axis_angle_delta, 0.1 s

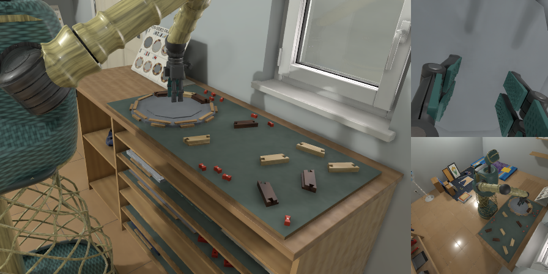R 649 132 87, 0 1 -100, -23 -97 -1, 54. Base. Camera -25 -1106 625, 50 73 -46, 84 -54 5

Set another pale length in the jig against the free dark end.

position: -1.0 -5.0 0.0; rotation: -0.71 0.70 -0.08 0.4
base: 0.0 0.0 0.0
